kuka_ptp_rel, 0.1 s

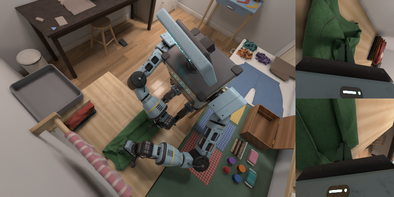R joints 115 -15 -113 91 87 -105 93, 358 16 784, 16 -59 -79, 20 -77 61, 2. L joints 76 32 -54 95 47 -58 78, 628 105 794, 52 -43 -74, 28 -73 63, 4. Torso joints 372. Base. Camera 658 220 1709, -36 -32 -87, -82 56 14

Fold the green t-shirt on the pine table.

R: GRIP(0.0)
L: PTP_REL {A1 -0.13, A2 0.13, A3 0.02, A4 0.02, A5 0.03, A6 0.14, A7 -0.09}
L: GRIP(1.0)
